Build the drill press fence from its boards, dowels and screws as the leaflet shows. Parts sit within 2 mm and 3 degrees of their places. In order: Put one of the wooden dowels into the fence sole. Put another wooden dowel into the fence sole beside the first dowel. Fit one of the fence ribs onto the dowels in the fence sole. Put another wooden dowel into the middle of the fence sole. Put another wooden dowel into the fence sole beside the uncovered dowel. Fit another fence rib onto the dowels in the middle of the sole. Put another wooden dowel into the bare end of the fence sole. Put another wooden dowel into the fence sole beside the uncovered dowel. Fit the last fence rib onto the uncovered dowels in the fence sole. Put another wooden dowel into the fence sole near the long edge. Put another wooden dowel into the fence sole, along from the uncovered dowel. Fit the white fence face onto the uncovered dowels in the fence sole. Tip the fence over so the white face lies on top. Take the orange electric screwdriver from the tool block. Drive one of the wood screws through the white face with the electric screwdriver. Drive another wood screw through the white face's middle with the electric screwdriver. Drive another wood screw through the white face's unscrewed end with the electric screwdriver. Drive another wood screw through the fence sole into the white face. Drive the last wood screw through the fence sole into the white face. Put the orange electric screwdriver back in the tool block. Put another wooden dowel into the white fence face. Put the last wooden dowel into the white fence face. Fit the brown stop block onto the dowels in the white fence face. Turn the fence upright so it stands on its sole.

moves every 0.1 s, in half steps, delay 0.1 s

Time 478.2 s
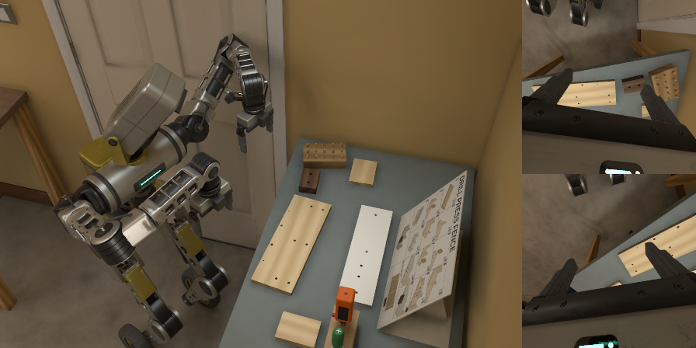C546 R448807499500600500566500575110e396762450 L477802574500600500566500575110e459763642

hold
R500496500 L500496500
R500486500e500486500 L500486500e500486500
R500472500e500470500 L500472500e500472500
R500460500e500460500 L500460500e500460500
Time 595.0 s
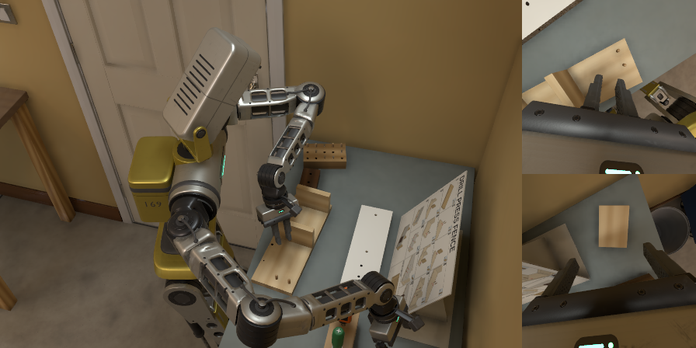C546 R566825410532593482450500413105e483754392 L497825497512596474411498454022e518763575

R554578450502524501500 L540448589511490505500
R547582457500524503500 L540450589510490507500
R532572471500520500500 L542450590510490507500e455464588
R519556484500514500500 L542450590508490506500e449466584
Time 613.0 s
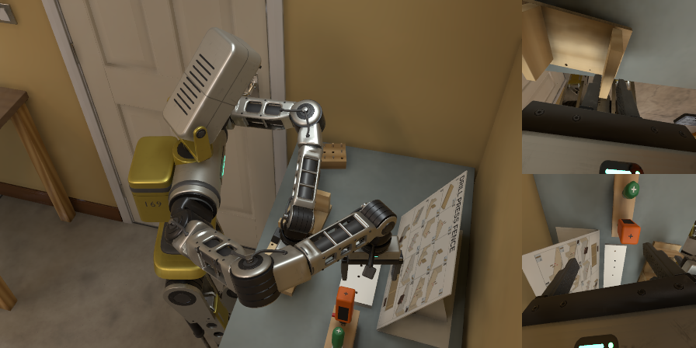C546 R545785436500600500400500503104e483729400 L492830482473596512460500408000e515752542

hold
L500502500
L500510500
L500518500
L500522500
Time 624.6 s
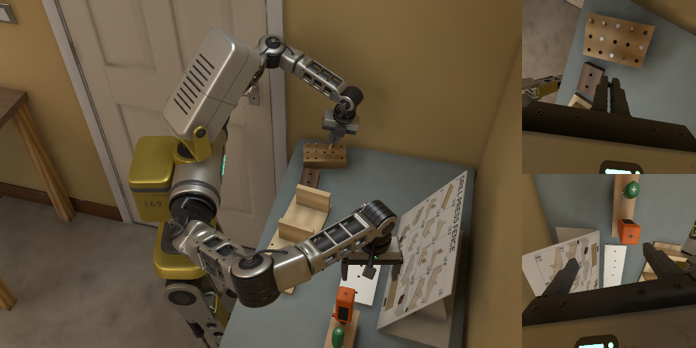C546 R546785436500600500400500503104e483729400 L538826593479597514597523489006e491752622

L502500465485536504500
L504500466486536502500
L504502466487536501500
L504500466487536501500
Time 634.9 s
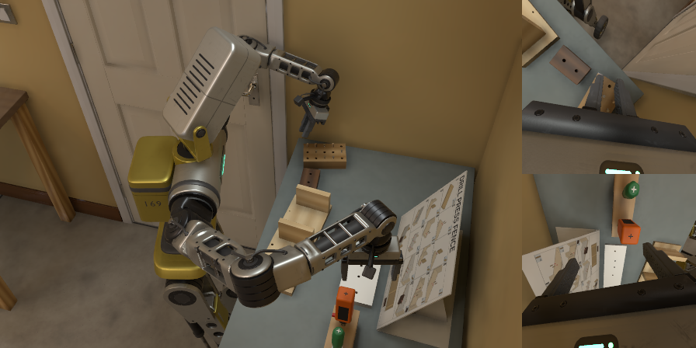C546 R545785436500600500400500503104e483729400 L515824608464593490475501597019e468759635

L512564545503536500500e525506493
L506566523500528500500e523506492
L504552508501520498500
L502530501501512498500
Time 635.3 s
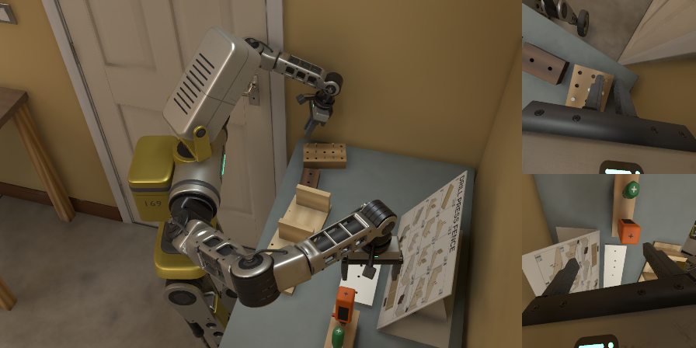C546 R546785436500600500400500503104e483729400 L518835618462593500500500600019e473760633

hold
hold
L500500500
L500504500
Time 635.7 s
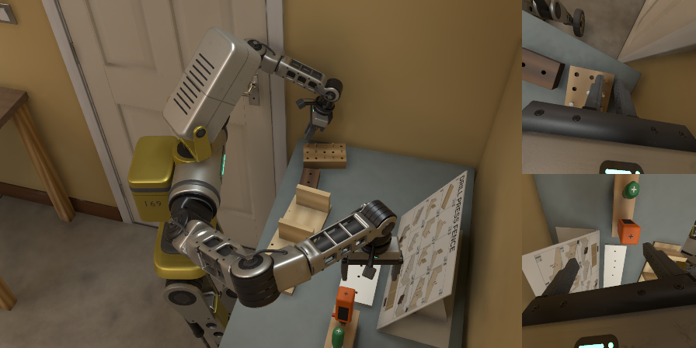C546 R545785436500600500400500503104e483729400 L518839618463593502506500600019e474761633

L498524499
L498544499
L498544499
L500534500
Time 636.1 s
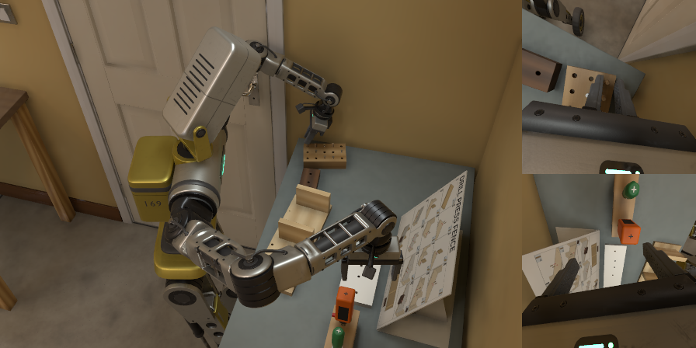C546 R545785436500600500400500503104e483729400 L518845618463593502505500600019e475763632

L500524500
L500514500
L500506500
hold
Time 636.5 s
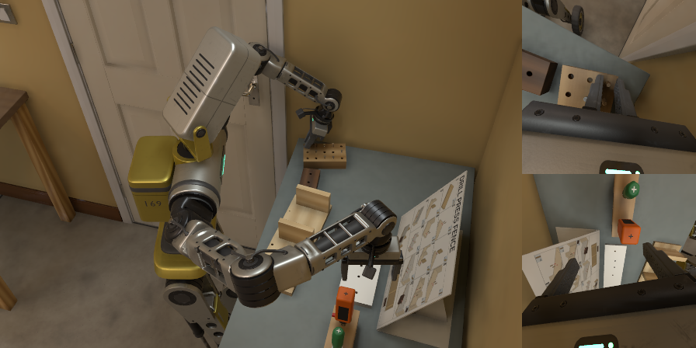C546 R546785436500600500400500503104e483729400 L518850618463593502505500600019e477764632

hold
L500500500500498500481
hold
L500500500500500500500
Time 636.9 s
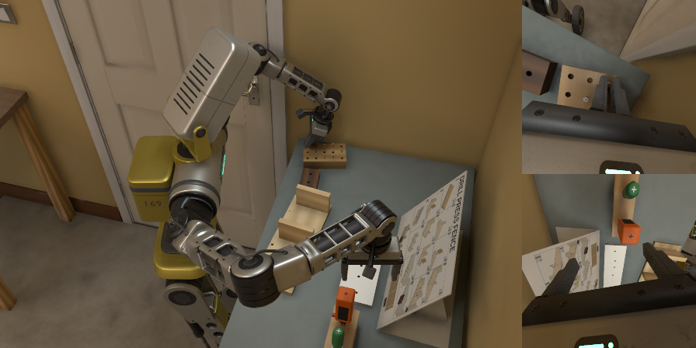C546 R545785436500600500400500503104e483729400 L518850618463593502505500600006e477764632

hold
hold
hold
hold
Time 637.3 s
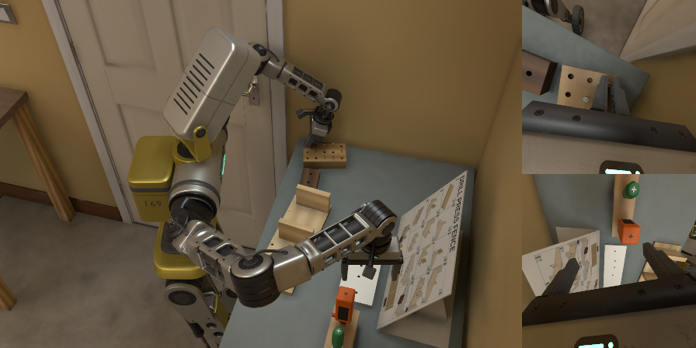C546 R545785436500600500400500503104e483729400 L518850618463593502505500600006e477764632

L500488500
L500474500
L500458500
L500446500
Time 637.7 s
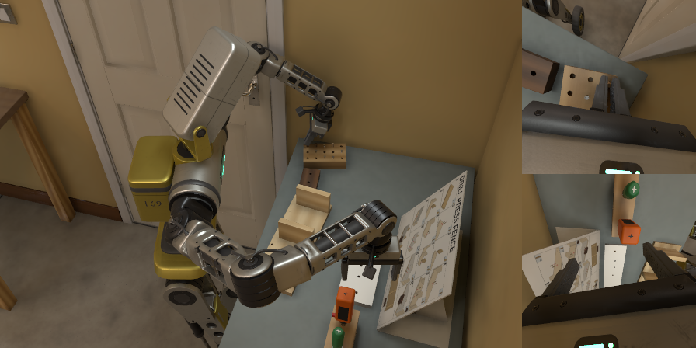C546 R546785436500600500400500503104e483729400 L518846618463593502505500600006e476764632

L500444500502506501500
L497444498502512504500
L491444474502518504500
L482446446502522504500
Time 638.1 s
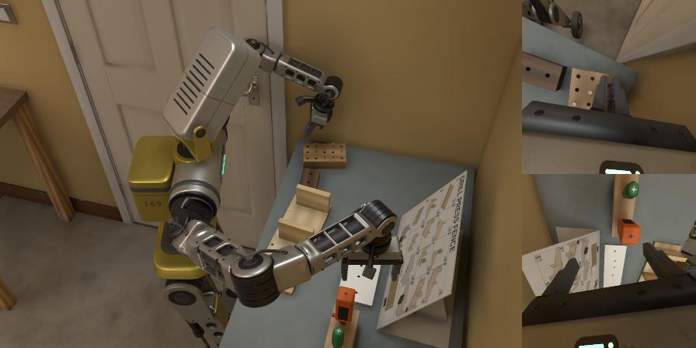C546 R546785436500600500400500503104e483729400 L517832616462592506513499599006e472760634

Re500502500 L473460423504526505500e511484495
L469476408502526504500e525486488
L468488402502526504500
L467492401502526504500
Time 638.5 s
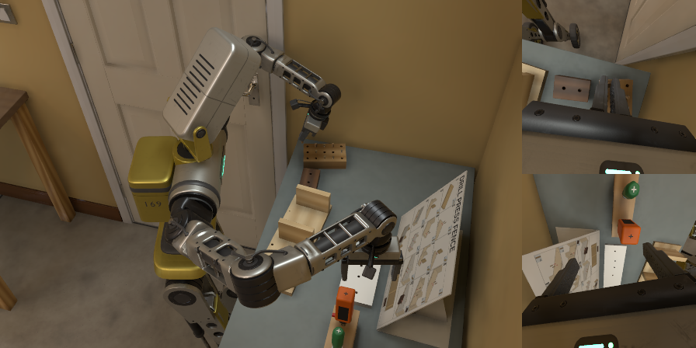C546 R546785436500600500400500503104e483729400 L511826598462591516532497595006e477758632

L467494401500524503500
L468496399500524503500
L469498401500526503500
L469500401500526503500e572494446
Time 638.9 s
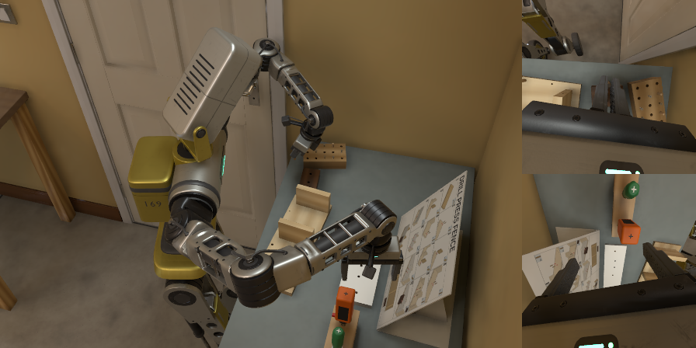C546 R545785436500600500400500503104e483729400 L504825576464590524550496587006e490758624

L468500399499524502500e574494432
L468502399498524499500e573496424
L469502401498526499500
L471500399497526500500
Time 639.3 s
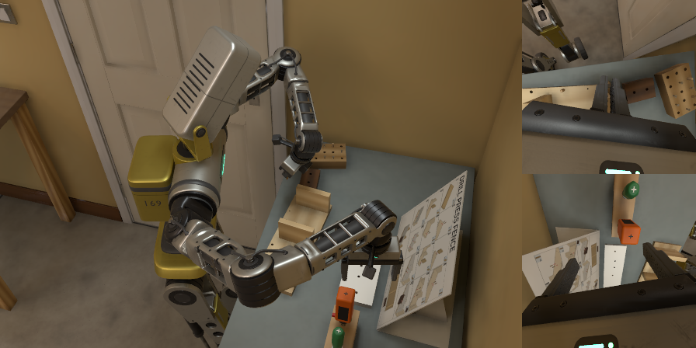C546 R545785436500600500400500503104e483728400 L497825555470590531565496576006e505757607

L469502401499526502500
L471502399497524500500
L469504398497524500500
L471506399496526499500e529508381
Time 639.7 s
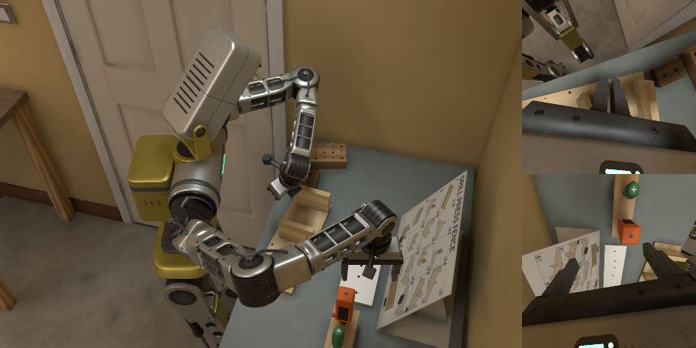C546 R545785436500600500400500503104e483728400 L492825536475590534577497564006e515759589

L471512402496526499500
L473522410494524501500
L483554444494524501500
L497586481493524500500
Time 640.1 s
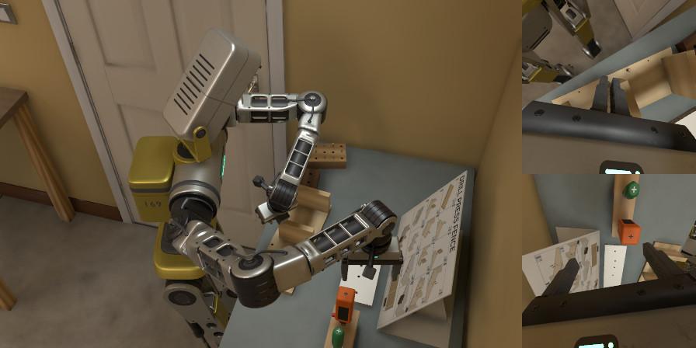C546 R545785436500600500400500503104e483729400 L485832515482591536588499547006e519765561

L504584501494520498500
L503562502496514499500
L502532501497508500500
L500512500
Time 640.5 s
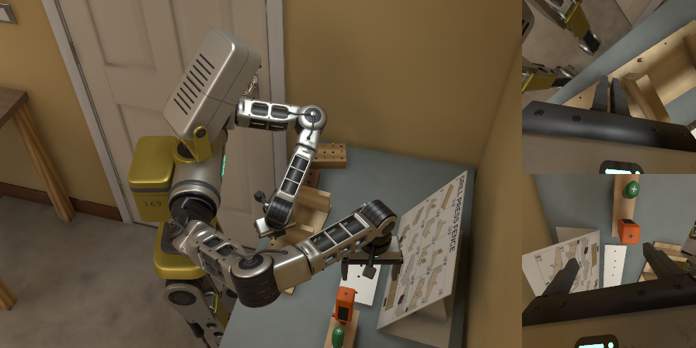C546 R546785436500600500400500503104e483729400 L486845515486592536593500537006e518771560

hold
hold
L500514500
L502528501
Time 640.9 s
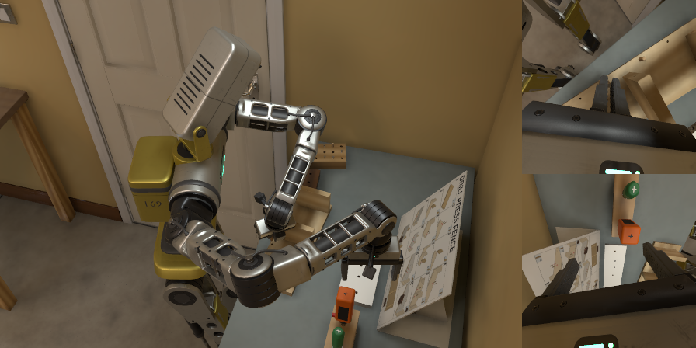C546 R545785436500600500400500503104e483729400 L486846515486593535593500536006e518772560

L502528501498500499500
L500518500
L500510500
L500508500
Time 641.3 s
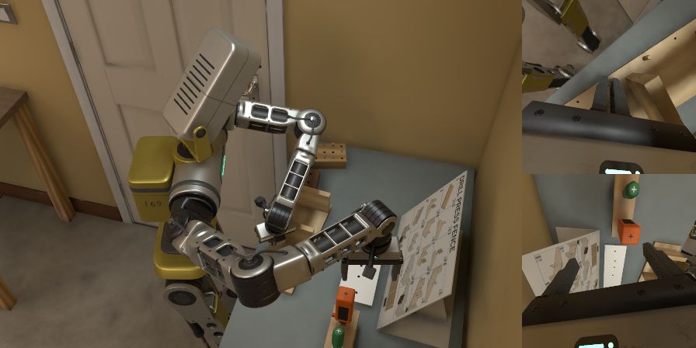C546 R545785436500600500400500503104e483729400 L486851515486593535593500536006e517775560

L500508500
L500508500
hold
hold
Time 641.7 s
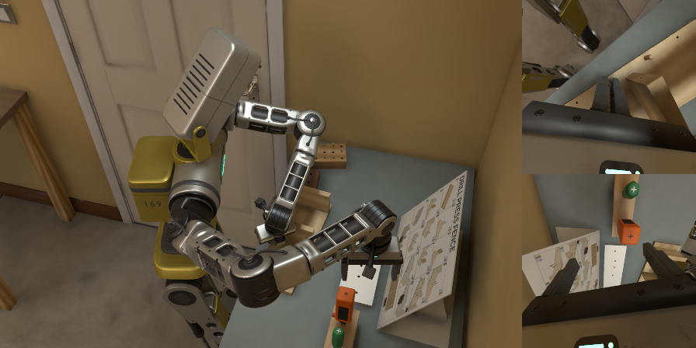C546 R545785436500600500400500503104e483729400 L486852515487593535593500536006e517775559

L500504500
hold
R500500500
L500510500
L500518500500500500500
L500522500
L500524500
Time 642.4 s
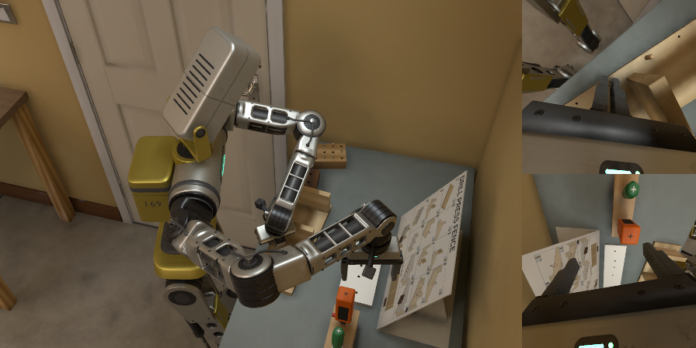C546 R545785436500600500400500503104e483729400 L486853515487593535593500536006e517776559

L500522500
hold
hold
R505514518500502500500 L500508500
